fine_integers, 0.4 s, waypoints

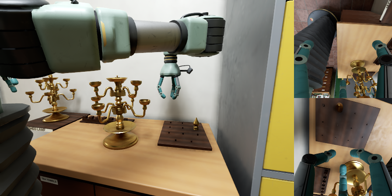R 402 -602 1091, 0 1 -100, -71 71 1, 40, tips 0 -28 147, 24 14 147, -24 14 147. L 429 72 1153, -14 -28 -95, 99 4 -15, 142, tips 0 82 147, 71 -41 147, -71 -41 147. Base. Camera -209 -340 1198, 96 -23 -18, -24 -97 -2
40173,-60161,109054,-12010,29010,154,3986,0,-2784,14694,2436,1376,14675,-2408,1424,14665,42902,7240,115303,20621,22017,-4560,14210,0,8200,14657,7109,-4104,14653,-7109,-4104,14653,0,0,0

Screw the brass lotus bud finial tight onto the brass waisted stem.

37876,-73338,98523,-19720,24433,41,3968,0,-2790,14692,2414,1445,14669,-2413,1439,14659,42939,7237,115289,20622,22020,-4574,14210,0,8202,14656,7110,-4104,14652,-7110,-4105,14652,0,2,-1
